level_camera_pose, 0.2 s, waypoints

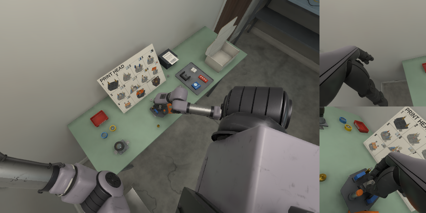R 2 829 337, -2 100 -1, -95 -1 31, 9, tips 15 33 125, 21 56 126, 5 59 125, -12 43 56, -28 40 51. L -465 415 -7, 0 100 0, 92 0 -40, 96, tips 15 12 123, 26 -105 124, 5 -106 125, -16 -106 122, -40 -102 103. Base. Head -66 68. Camera 1764, 0 93 38, 100 0 0
R500707334498600499405499531009t500500500i500500500m500500500r500500500l500500500 L384604248500600500592500460096t500500500i500500500m500500500r500500500l500500500 B500500500 E500500

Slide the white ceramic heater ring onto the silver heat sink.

R500708334498600499405499531000t502512497i499494498m500495498r500499501
